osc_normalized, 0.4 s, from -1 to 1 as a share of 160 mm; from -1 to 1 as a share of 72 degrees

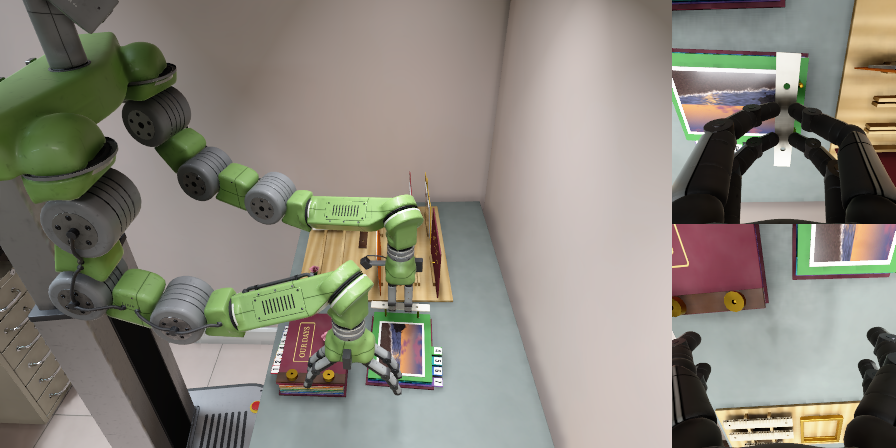R 473 -257 106, 0 0 -100, 98 -19 0, 126, tips 18 -88 138, 18 88 138, -18 88 138, -18 -88 138. L 604 -35 88, 0 0 -100, 18 98 0, 7, tips 18 11 145, 18 -12 145, -18 -13 146, -18 13 146. Base. Camera 465 -847 904, 0 82 -57, 100 -5 -7

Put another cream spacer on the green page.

[0.000, 0.000, 0.000, 0.000, 0.000, 0.000, -1.00, 0.000, 0.000, 0.000, 0.000, 0.000, 0.000, 0.000, 0.000, 0.000, 0.000, 0.000, 0.000, 0.035, 0.091, -0.051, 0.006, -0.004, 0.010, 1.00, 0.000, 0.000, 0.000, 0.000, 0.000, 0.000, 0.000, 0.000, 0.000, 0.000, 0.000, 0.000, 0.000, 0.000, 0.000]
